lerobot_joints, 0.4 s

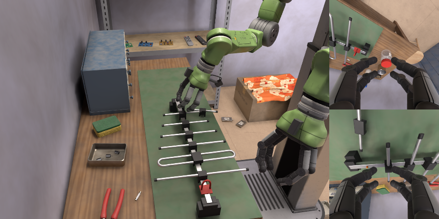R joints -37 -4 15 94 133 102 97, 477 24 108, 43 0 -90, 4 100 2, 32, tips 18 -23 147, 18 25 147, -18 22 146, -18 -22 146. L joints 50 -30 47 102 150 118 32, 360 466 209, 37 20 -91, -48 88 0, 30, tips 19 23 147, 18 -23 146, -18 -22 146, -18 22 146. Torso joints 789. Base. Camera 660 844 683, -11 -80 -58, -99 14 -1
{"right_j1.pos": -37.3, "right_j2.pos": -3.6, "right_j3.pos": 15.0, "right_j4.pos": 94.1, "right_j5.pos": 133.3, "right_j6.pos": 102.1, "right_j7.pos": 96.6, "right_grip.pos": 25, "right_thumb_x.pos": 18.1, "right_thumb_y.pos": -23.1, "right_thumb_z.pos": 146.6, "right_index_x.pos": 18.4, "right_index_y.pos": 24.6, "right_index_z.pos": 146.7, "right_middle_x.pos": -18.4, "right_middle_y.pos": 22.0, "right_middle_z.pos": 146.2, "right_ring_x.pos": -18.4, "right_ring_y.pos": -22.0, "right_ring_z.pos": 146.2, "left_j1.pos": 49.8, "left_j2.pos": -29.9, "left_j3.pos": 47.3, "left_j4.pos": 101.9, "left_j5.pos": 149.5, "left_j6.pos": 117.8, "left_j7.pos": 31.8, "left_grip.pos": 24, "left_thumb_x.pos": 18.6, "left_thumb_y.pos": 22.8, "left_thumb_z.pos": 146.6, "left_index_x.pos": 18.4, "left_index_y.pos": -23.3, "left_index_z.pos": 146.5, "left_middle_x.pos": -18.4, "left_middle_y.pos": -22.5, "left_middle_z.pos": 146.3, "left_ring_x.pos": -18.4, "left_ring_y.pos": 22.5, "left_ring_z.pos": 146.1, "t1.pos": 788.5, "forward.pos": 0.0, "left.pos": 0.0, "turn_left.pos": 0.0}

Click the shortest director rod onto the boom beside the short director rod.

{"right_j1.pos": -41.5, "right_j2.pos": -13.2, "right_j3.pos": 17.1, "right_j4.pos": 102.8, "right_j5.pos": 124.6, "right_j6.pos": 111.6, "right_j7.pos": 104.7, "right_grip.pos": 24, "right_thumb_x.pos": 18.1, "right_thumb_y.pos": -23.0, "right_thumb_z.pos": 146.7, "right_index_x.pos": 18.4, "right_index_y.pos": 23.9, "right_index_z.pos": 146.7, "right_middle_x.pos": -18.4, "right_middle_y.pos": 22.1, "right_middle_z.pos": 146.0, "right_ring_x.pos": -18.4, "right_ring_y.pos": -22.1, "right_ring_z.pos": 145.9, "left_j1.pos": 49.7, "left_j2.pos": -29.8, "left_j3.pos": 47.3, "left_j4.pos": 101.9, "left_j5.pos": 149.5, "left_j6.pos": 117.7, "left_j7.pos": 31.9, "left_grip.pos": 24, "left_thumb_x.pos": 18.6, "left_thumb_y.pos": 22.7, "left_thumb_z.pos": 146.7, "left_index_x.pos": 18.4, "left_index_y.pos": -23.0, "left_index_z.pos": 146.4, "left_middle_x.pos": -18.4, "left_middle_y.pos": -22.6, "left_middle_z.pos": 146.2, "left_ring_x.pos": -18.4, "left_ring_y.pos": 22.5, "left_ring_z.pos": 146.1, "t1.pos": 788.5, "forward.pos": 0.0, "left.pos": 0.0, "turn_left.pos": 0.0}
